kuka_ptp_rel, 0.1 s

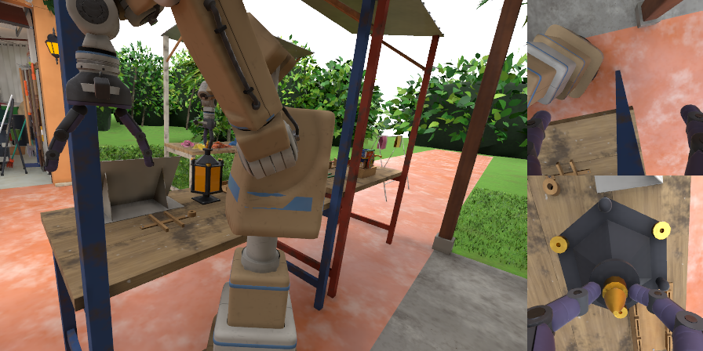R joints -26 132 -4 64 -74 48 136, 308 -649 317, 0 -2 -100, 57 -82 2, 27, tips 0 -23 146, 0 21 146. L joints 155 34 -121 111 -84 50 9, 315 283 406, 0 0 -100, 82 57 0, 126, tips 0 75 146, 0 -74 147. Torso joints 541. Base. Camera 48 732 515, -4 -97 -24, -100 2 9

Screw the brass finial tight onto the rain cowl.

R: PTP_REL {A1 0.25, A2 1.15, A3 -2.56, A4 0.76, A5 3.10, A6 1.85, A7 -10.20}
R: GRIP(29.8)
R: SET_index({index_x 0.0, index_y 0.2, index_z 1.0})
